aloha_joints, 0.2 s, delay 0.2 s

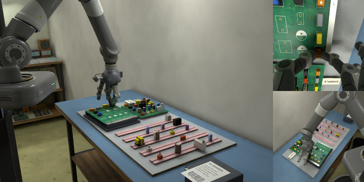R joints -40 36 11 116 -12 31 -83, 362 377 874, -4 7 -100, -60 80 8, 7, tips 0 -16 175, 30 95 176, 0 15 178, -30 103 174. Torso joints 800. Base. Camera 580 -985 1301, -6 96 -27, 100 5 -3
[-0.694, 0.627, 0.184, 2.033, -0.209, 0.541, -1.444, 0.05, 0.000, -0.016, 0.175, 0.030, 0.095, 0.176, 0.000, 0.015, 0.178, -0.030, 0.103, 0.174, 0.800, 0.000, 0.000, 0.000]

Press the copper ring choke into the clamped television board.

[-0.697, 0.649, 0.180, 2.030, -0.209, 0.520, -1.436, 0.00, 0.000, 0.006, 0.164, 0.030, 0.094, 0.176, 0.000, -0.021, 0.158, -0.030, 0.108, 0.169, 0.800, 0.000, 0.000, 0.000]
